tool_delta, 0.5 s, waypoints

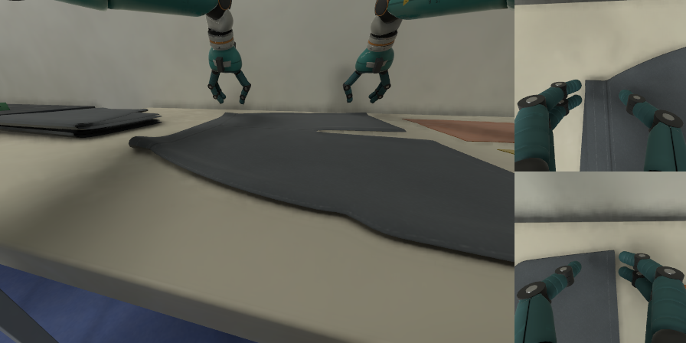R 346 26 619, 19 85 49, 97 -8 -22, 50, tips 0 -34 146, 12 33 146, -12 33 146. L -82 28 599, 3 85 53, 97 11 -22, 50, tips 0 34 146, 12 -33 147, -12 -33 147. Base. Head 0 26. Camera 887, 0 44 90, 100 0 0

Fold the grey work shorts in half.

R482496537500500500501t500500500i500500500m500500500 L482503535t500500500i500500500m500500500 B500500500
